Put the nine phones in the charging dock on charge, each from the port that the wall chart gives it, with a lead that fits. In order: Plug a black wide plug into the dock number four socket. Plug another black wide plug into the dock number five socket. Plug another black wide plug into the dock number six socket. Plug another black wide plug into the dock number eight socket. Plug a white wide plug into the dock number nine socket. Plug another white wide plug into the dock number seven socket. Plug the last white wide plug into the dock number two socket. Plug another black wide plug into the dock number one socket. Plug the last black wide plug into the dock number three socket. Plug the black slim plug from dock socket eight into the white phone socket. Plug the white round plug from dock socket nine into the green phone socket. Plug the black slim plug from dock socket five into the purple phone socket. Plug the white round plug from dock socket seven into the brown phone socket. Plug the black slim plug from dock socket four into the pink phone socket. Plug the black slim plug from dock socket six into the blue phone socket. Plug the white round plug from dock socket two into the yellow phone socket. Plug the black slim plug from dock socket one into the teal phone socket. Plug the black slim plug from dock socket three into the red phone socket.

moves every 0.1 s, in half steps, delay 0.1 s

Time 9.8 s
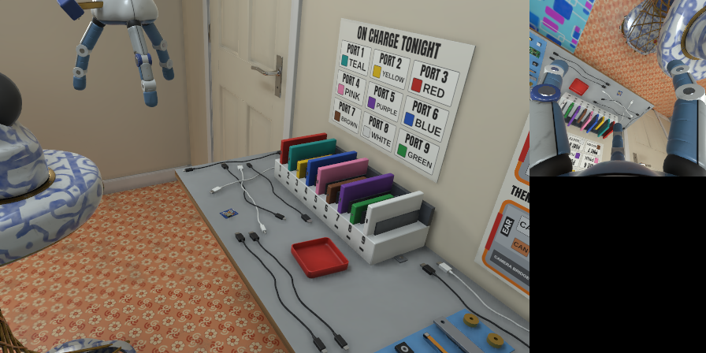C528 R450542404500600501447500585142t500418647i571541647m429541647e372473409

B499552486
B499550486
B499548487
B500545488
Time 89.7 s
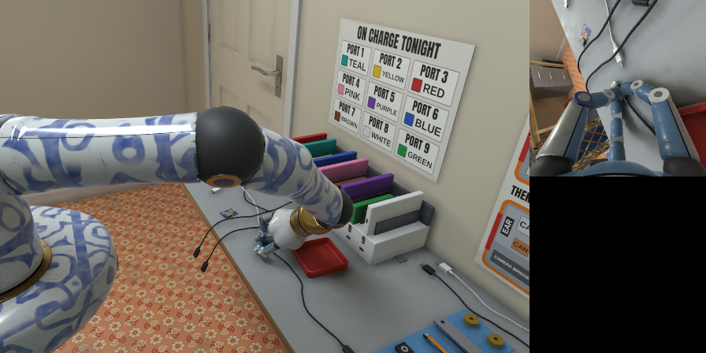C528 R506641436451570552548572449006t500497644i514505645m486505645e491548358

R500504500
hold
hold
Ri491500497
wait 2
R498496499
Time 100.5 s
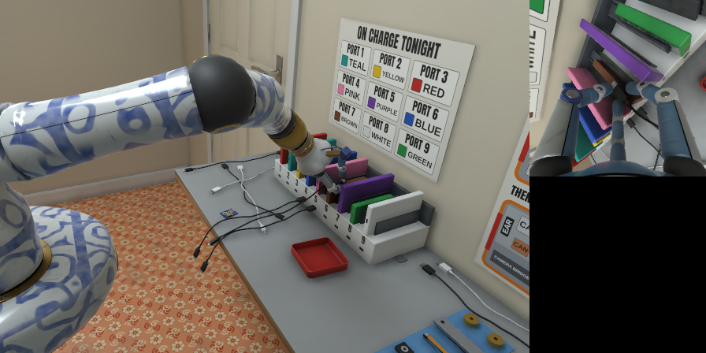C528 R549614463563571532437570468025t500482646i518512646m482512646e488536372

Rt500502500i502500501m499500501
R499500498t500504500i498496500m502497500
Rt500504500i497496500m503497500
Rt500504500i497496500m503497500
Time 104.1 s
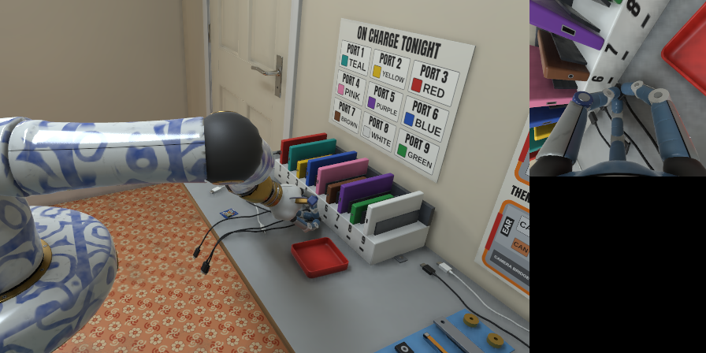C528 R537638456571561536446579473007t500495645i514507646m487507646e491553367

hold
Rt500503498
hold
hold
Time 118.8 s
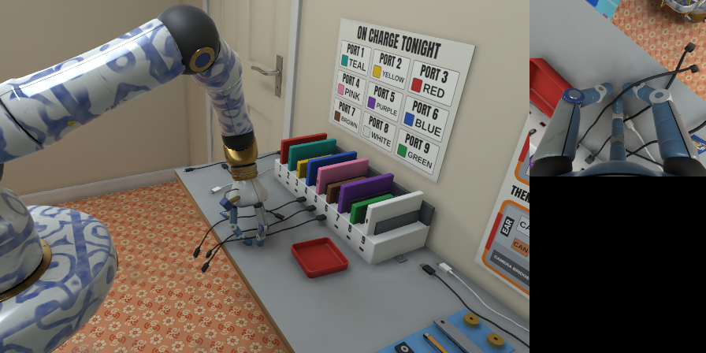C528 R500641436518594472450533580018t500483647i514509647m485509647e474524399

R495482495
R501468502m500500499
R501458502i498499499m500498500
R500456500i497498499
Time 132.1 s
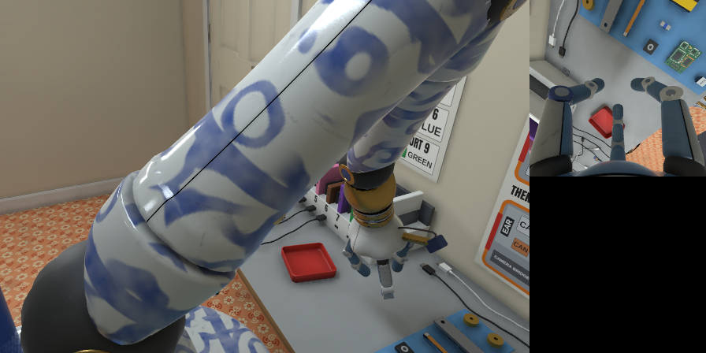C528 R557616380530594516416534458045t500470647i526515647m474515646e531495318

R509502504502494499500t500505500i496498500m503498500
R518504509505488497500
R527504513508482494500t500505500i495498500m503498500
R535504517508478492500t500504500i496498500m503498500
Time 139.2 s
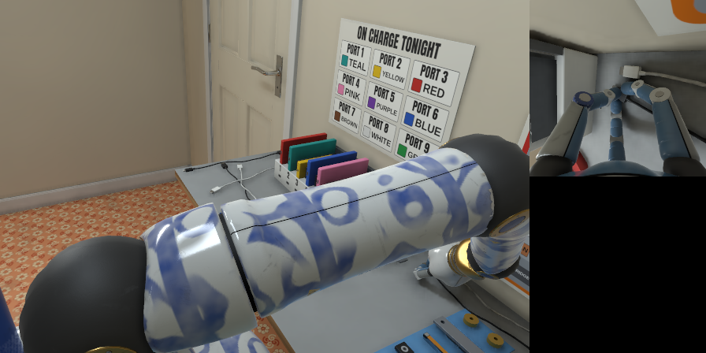C528 R598642418504570571496571430007t500497644i515506645m486505645e554543331

R500480500
R500474500i493498497
R500470500
R500470500
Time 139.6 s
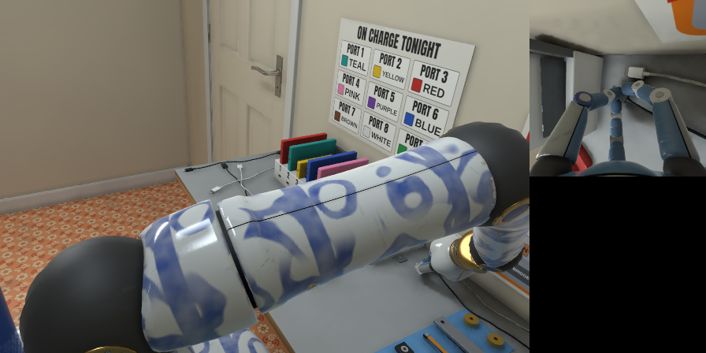C528 R598637418504570571496571430006t500497644i514507645m486505645e553540331

R500468500m508500497
R500470500
R500480500
hold
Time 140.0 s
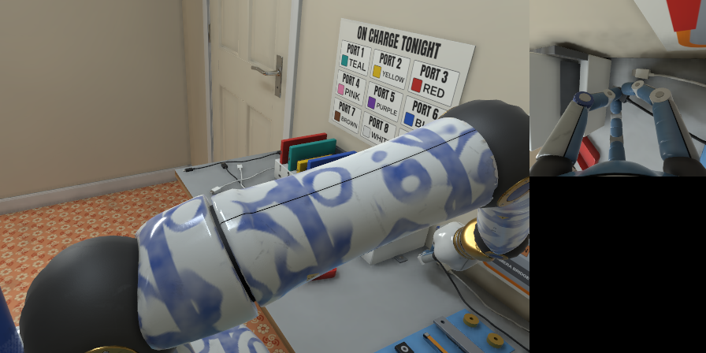C528 R598631418504570571496571430007t500497644i514507645m486505645e552535331

hold
hold
R501488490500498500500
R501474480500494500500
R502464469500492500500
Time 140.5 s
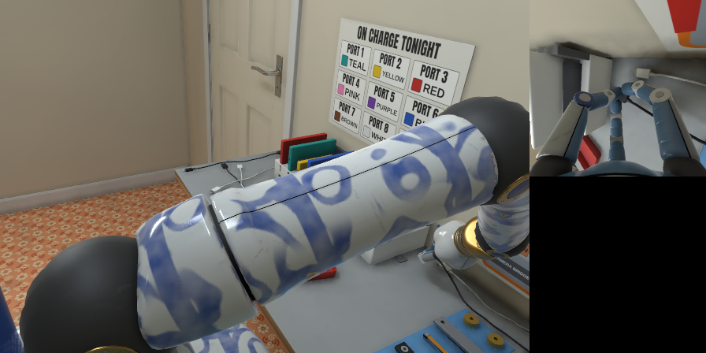C528 R598630417503570571496571430007t500497644i514507645m486505645e552533330

R501460465500490500500
R504454462500492500500
R507446456500494500500
R509436449
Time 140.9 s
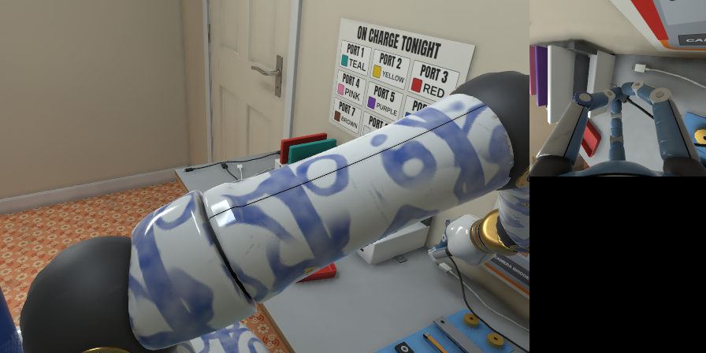C528 R599622410500570571500571430006t500497644i514507645m486505645e551526325

R513428441
R517420436499500502500
R519418435499504502500i494497497m509500496
R522414433499508502500
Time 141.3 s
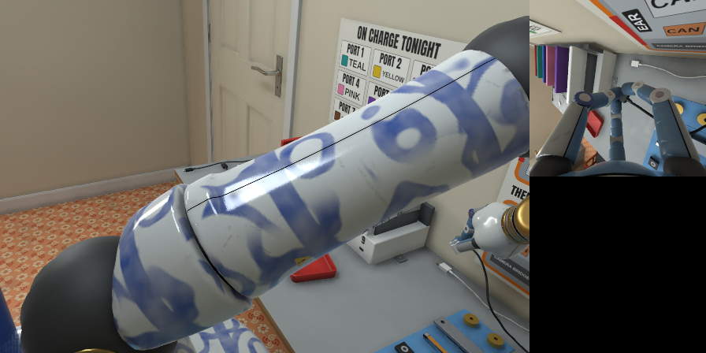C528 R602607399499570571501571430006t500497644i514507645m486505645e547515318

R523412438499510502500
R524410440500512500500i493498497m508500497
R525410443500514500500
R525408445500514500500
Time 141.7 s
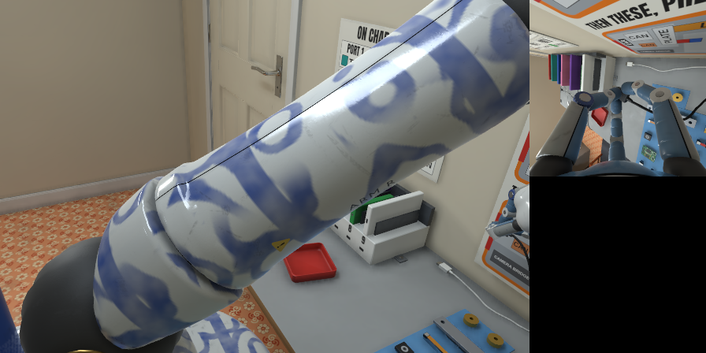C528 R607589385504570571496571430006t500497644i515506645m486505645e540504311

R526406447500514500500
R521404450499514502500
R514406456499512502500
R494418469500508500500i492498497
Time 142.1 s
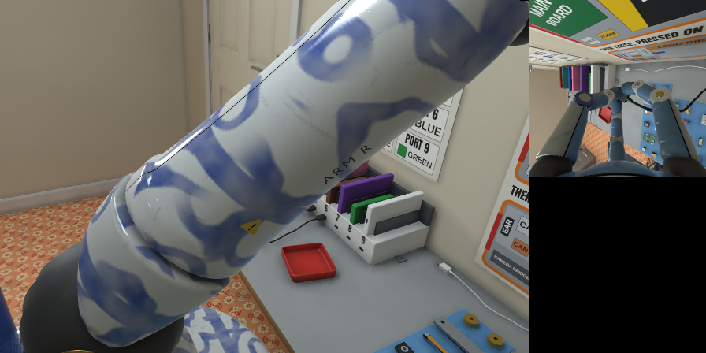C528 R612569374512570570488571431007t500497644i515506645m486505645e533495308

R473434485
R460444494500502500500
R455448498m508500497
R445456504
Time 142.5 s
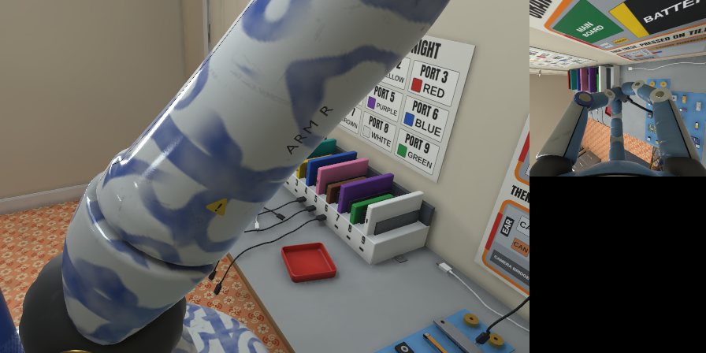C528 R608554369515570569485571431007t500497644i515507645m486505645e523487306

R432464513
R417476524500496500500
R405486531499492502500
R398494535499492502500
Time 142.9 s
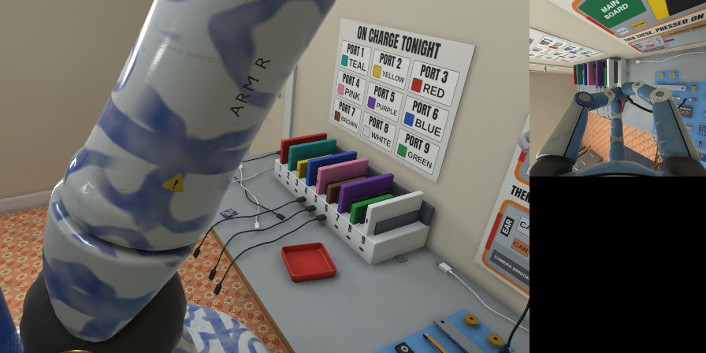C528 R594546372515570570486571431007t500497644i515507645m486505645e510480306

R397498539499492502500
R397502539500492500500
R397504539499492502500
R397504537499492502500
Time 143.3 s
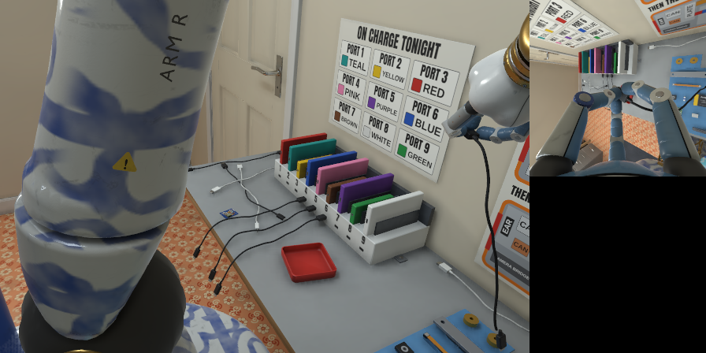C528 R572546379511570570489571431007t500497644i515507645m486506645e494474307

R395504537499492502500
R397506537500492500500
R397508537500492500500
R397510537499492502500
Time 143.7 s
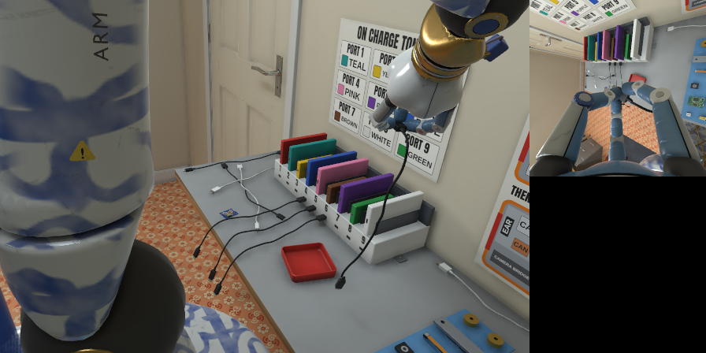C528 R550547387508570571493571430007t500497644i515507645m486506645e479472306

R397510537499492502500
R398510535499492502500
R405510533500494500500
R439506521500496500500
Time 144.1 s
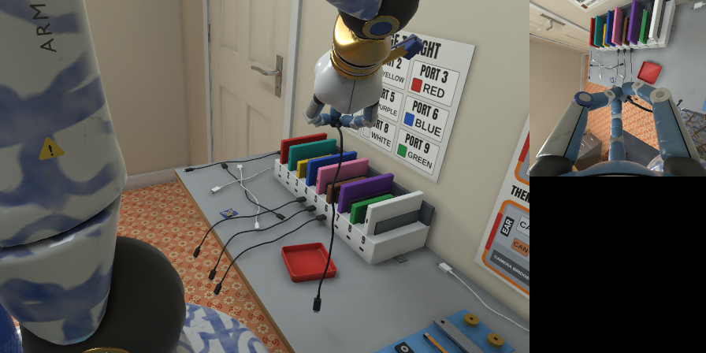C528 R528550394504571571496571429007t500497644i515507645m486506645e466473304

hold
hold
hold
R500500500
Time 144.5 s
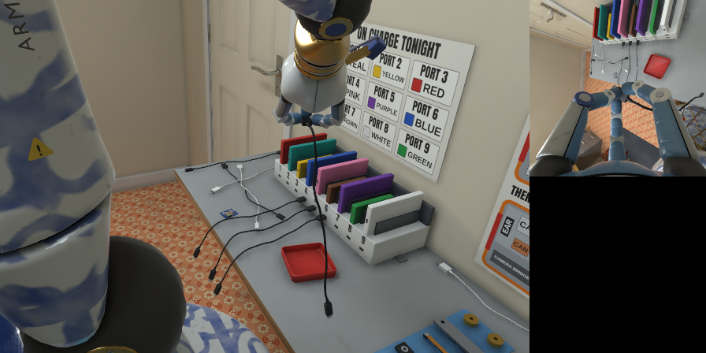C528 R520550397503571571497571429007t500497644i515507645m486506645e462473303

hold
hold
hold
hold
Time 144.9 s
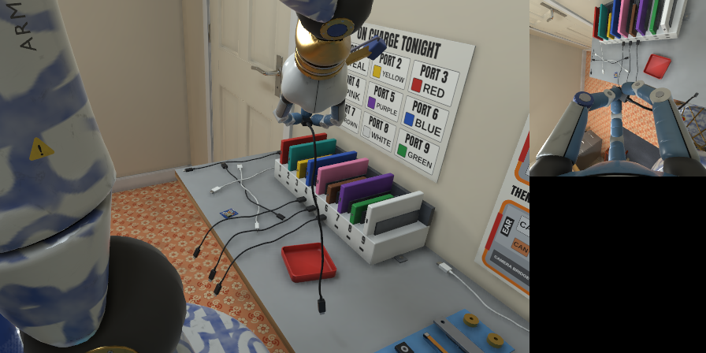C528 R520551397503571571497571429007t500497644i515507645m486506645e463473303

Rm508501497
Re509498490
Re517498482
Rm508500497e522498479
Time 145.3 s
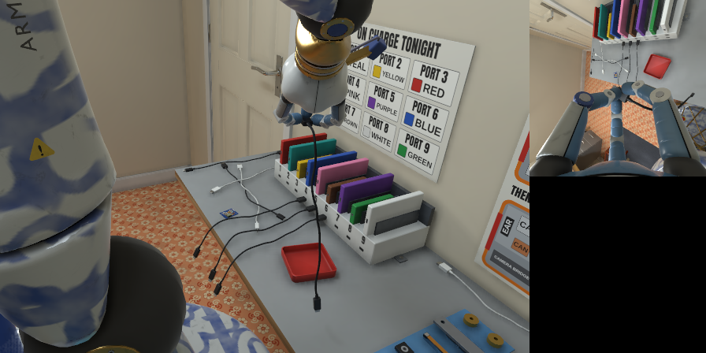C528 R520550397503571571497571429007t500498644i515507645m486506645e463473302

Re520498480
Re520498480
Re519500482
Re519500482
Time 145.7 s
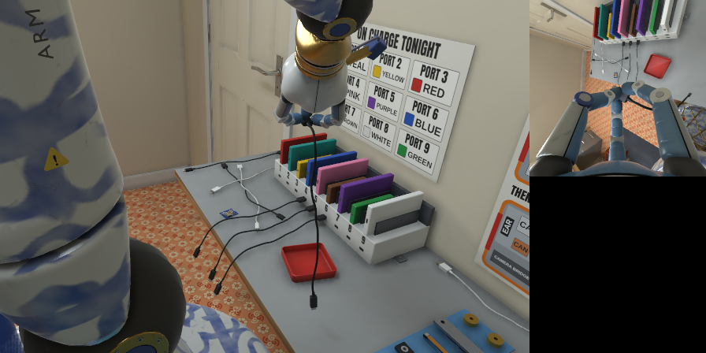C528 R520550397503571571497571429007t500498644i515507645m486506645e468473298

Re521500483
Rm508499497e521500483
Re521502483
Re521502483
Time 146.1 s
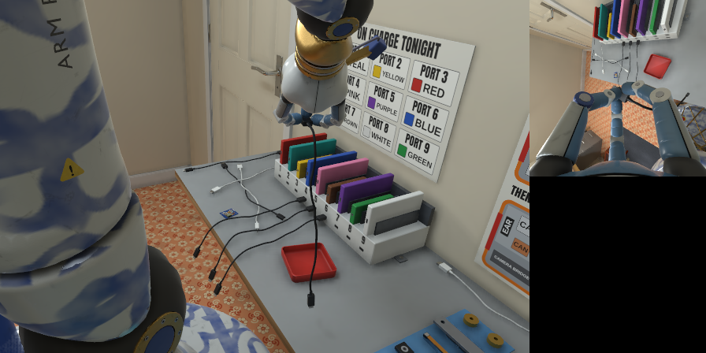C528 R520550397503571571497571429007t500498644i515507645m486506646e472473294

Re521502483
R500500500e523502483
R470504511e514502485
R429510525500496500500e501502490
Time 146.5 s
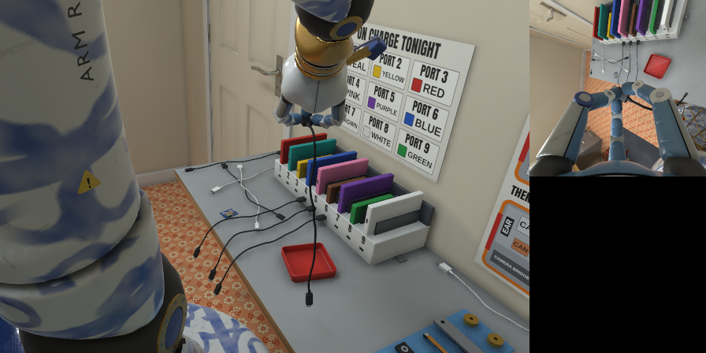C528 R520550397502571571497571430007t500498644i515507645m486506646e477473291

R404516535i491498497e494500498
R402524534
R416538530500504500500
R432550521500510500500i492498496
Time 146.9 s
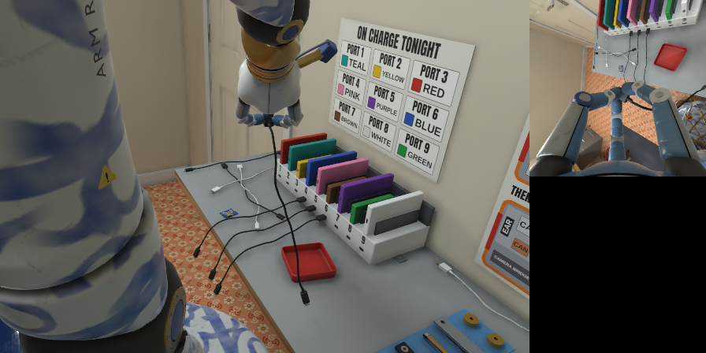C528 R502554403502571571498571429007t500498644i514507646m486506646e476473290

R445560519500514500500
R456562517500516500500
R473564518500520500500
R491564518500524500500
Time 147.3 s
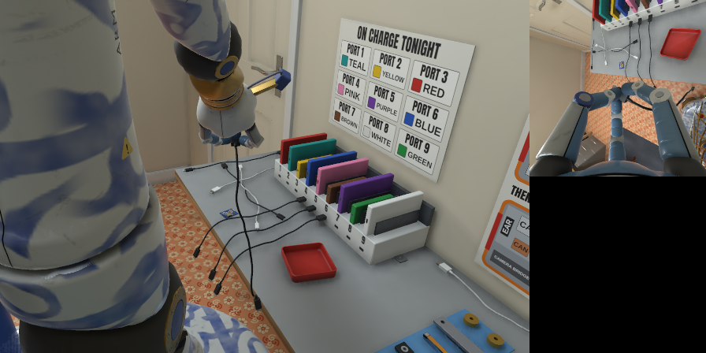C528 R491566407509571570492570429007t500498644i514507645m486506646e475472300

R512566518499530502500
R532566519500534500500
R549564519500536500500e519518592
R559560520500538500500
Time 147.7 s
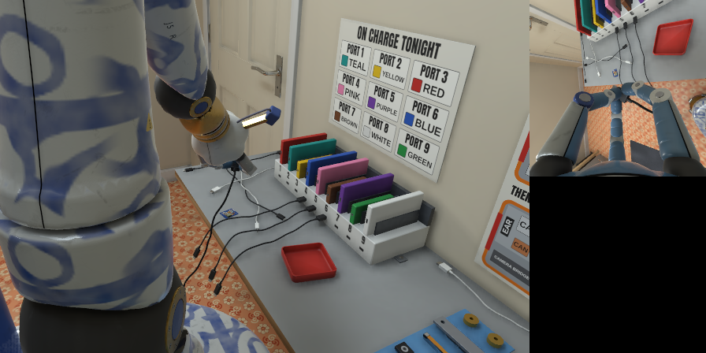C528 R493580411523571566477570433006t500498644i514507645m485506646e476473317

R570552525500538500500
R577544529501538498500
R586538533501536498500
R592532537500532500500
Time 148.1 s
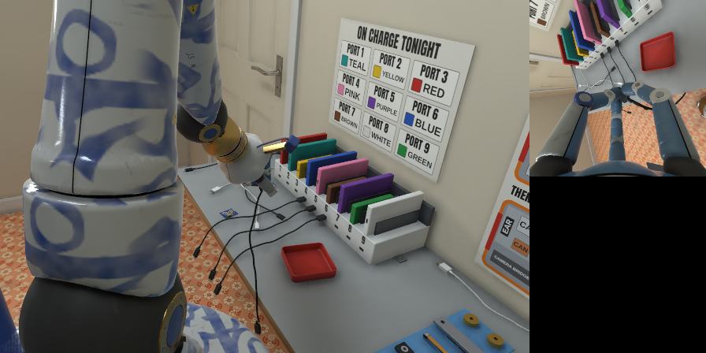C528 R507592416540571557459570441006t500498644i514507645m485506646e481479335

R593528539500530500500
R593528541501528498500
R594528543502526499500m509499496
R595528546502524499500
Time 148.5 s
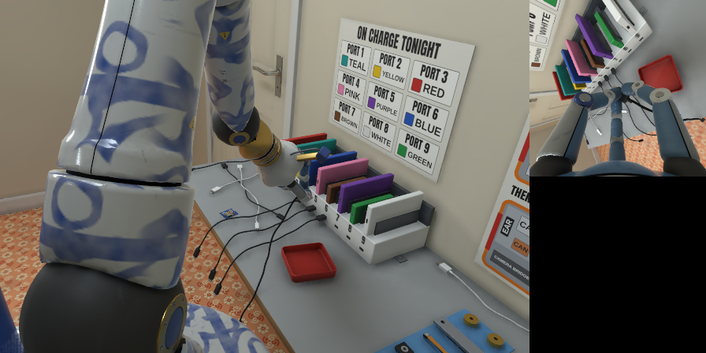C528 R527599424552572546447570452006t500498644i514507645m485506646e486487349

R592526545500522500500e523550554
R584524541500518500500
R571524535502514499500
R562526531502510499500
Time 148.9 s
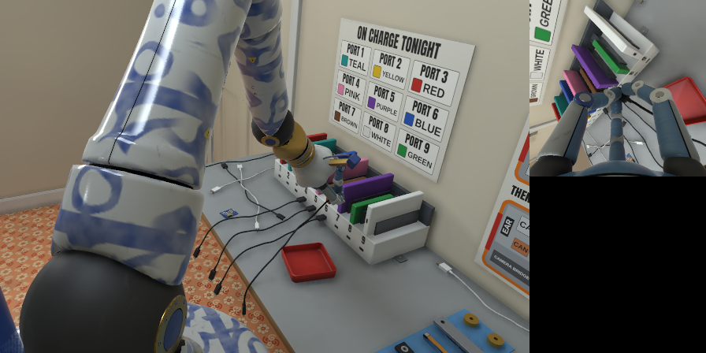C528 R546605433559572537439569461006t500498644i514507645m486506646e492498361

R553522526501508498500
R545514524501508498500
R537510518502506499500
R527510513502504499500
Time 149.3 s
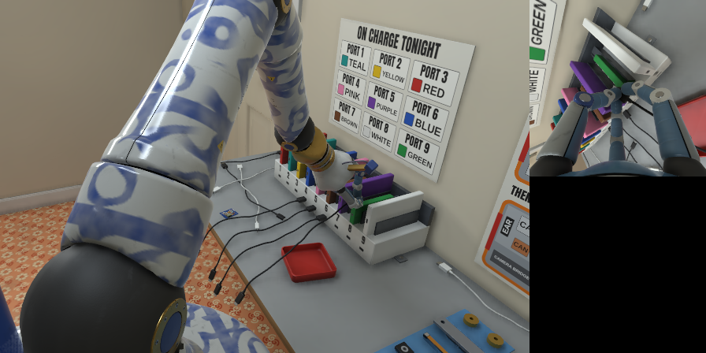C528 R557611438562572532437570466006t500498644i514507645m486506646e498506367

R514510510
R507508506500502500500
R502508501
R502508501
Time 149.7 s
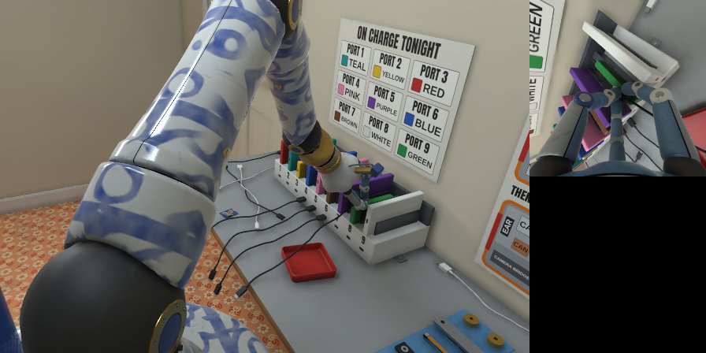C528 R561613440563571531436570468006t500498644i514507645m486506646e500510369

R500506500t499500500
R500506500t499500500
hold
hold
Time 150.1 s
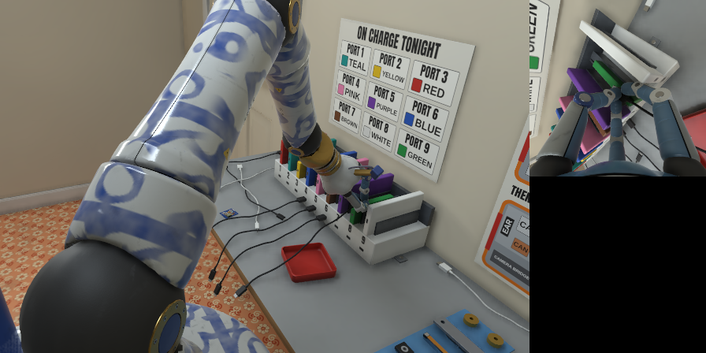C528 R561614440563571531436570468006t500497644i514506645m486505645e500511369

Ri493499498
hold
hold
Ri495499498m507500498
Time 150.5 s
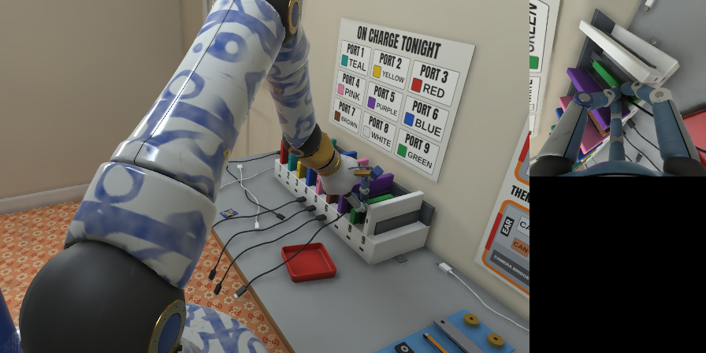C528 R561614440563571531436570468006t500497644i514506645m486505645e500511369

Ri498500499m502500499
Rt500499500i501500500m499500500
Rt500498500i501501500m499501500
Rt500498500i502502500m499502500
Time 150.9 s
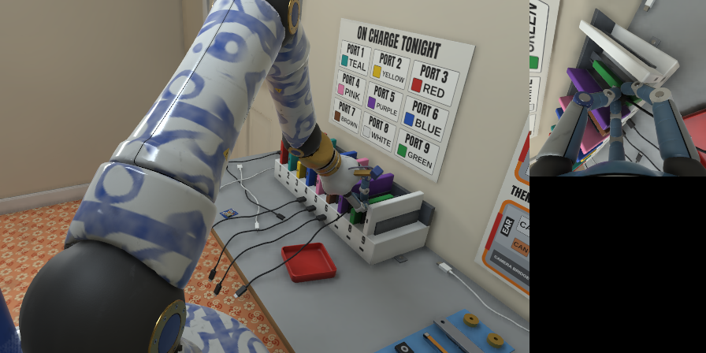C528 R561615440563571531436570468008t500497644i514506645m484505646e500511369

Rt500497500i502502500m498502500
Rt500492501i505504501m496503500
Rt500485502i507506501m496504500
Rt500487502i508507502m496505501
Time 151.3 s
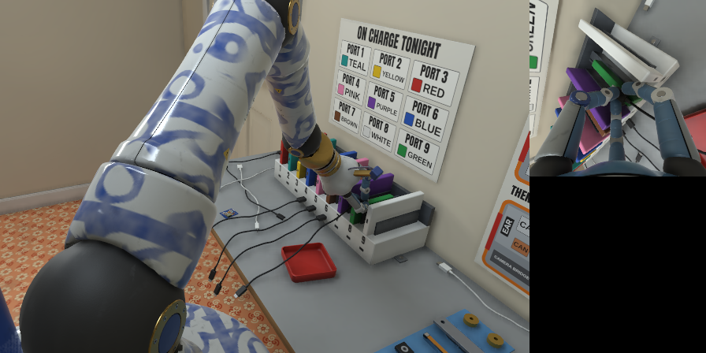C528 R561615440563571531436570468013t500493644i515507644m483507645e500511369

Rt500493502i509506503m496505502
Rt500499501i509505503m496505502
Ri509504503m496504502
Ri509503502
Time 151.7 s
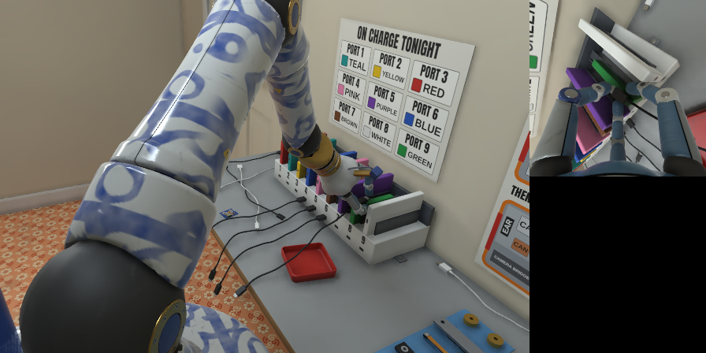C528 R561615441563571531436570468027t500480646i518513646m481512646e500511369

Ri509502502m496501501
Ri510502502
Ri510501502m495500501
hold
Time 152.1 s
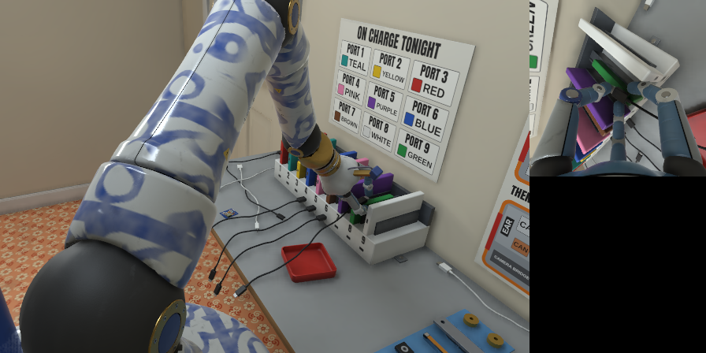C528 R561615441563571531436570468028t500481646i519514646m481514647e500511369

Ri511501502
Ri511500502m495499500
hold
Ri512500502m494499501
hold
Rm493499501
Ri512500502m493499501
Ri513500502
Rm492499501
hold
Ri513499502
Ri514499502m491499502
hold
hold
Ri515499502m490498502
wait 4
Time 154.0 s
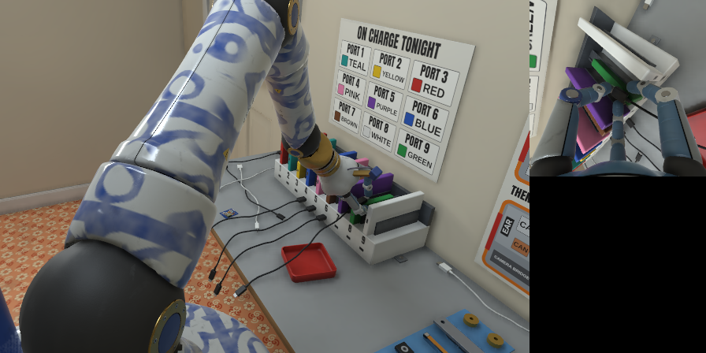C528 R561615441563572531436570468027t500481646i520512647m481512647e500511369

Ri516499502m489498502
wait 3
Ri517499502m489498501
R501500496m488498501
R496500493t500502500i507498501m497497500
Rt500505500i499498500m502498500
Ri496498500m504499500
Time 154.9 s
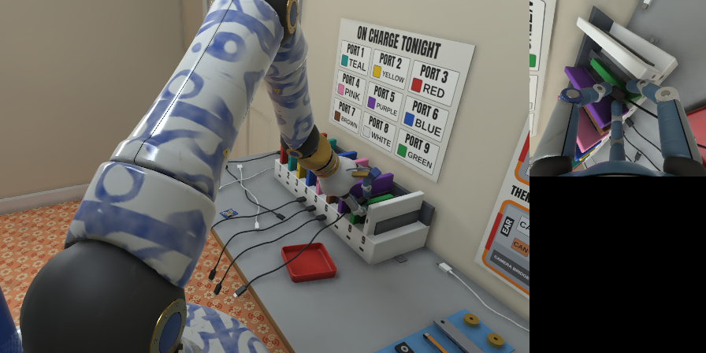C528 R560615440563571531436570468027t500482646i522511647m479509647e499511369

Rt500505500m506499500
Rt500505500i495498500m505498500
Rt500505500i496497500m501500500
Rt500505500i496497500
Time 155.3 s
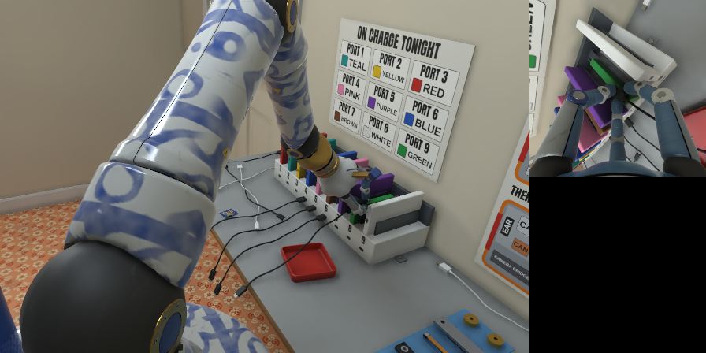C528 R560615440563571531436570468016t500489647i516510647m484509647e499511369

Rt500501500i495497500
Rt500499500i497499500
Rt500504497i495498497m507497497
Rt500508496i493496495m510495495
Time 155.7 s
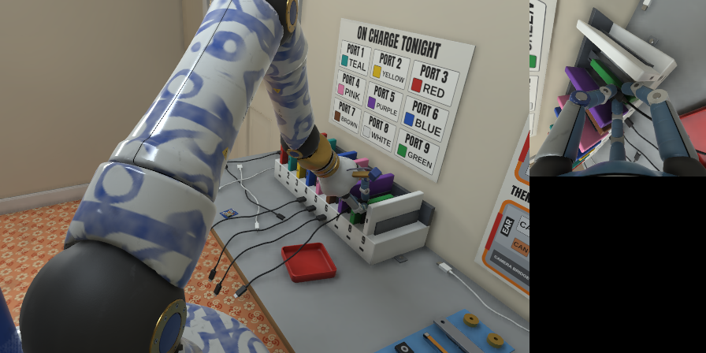C528 R560615440563571531436570468014t500490647i513507647m483509647e499511369

Rt500508496i493496495m510494495
Ri493496496
Rt500506498
Rm509496496
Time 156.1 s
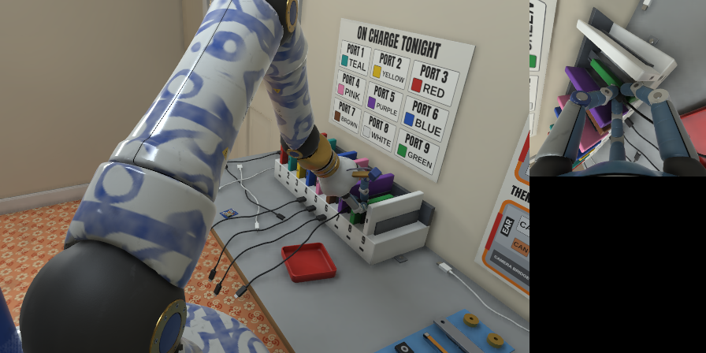C528 R560615440563571531436570468010t500492646i512507646m485508646e499511369

hold
R500496500
R500492500t500507496i491496496m511494495
R500486500500498500500i490495495m512494494
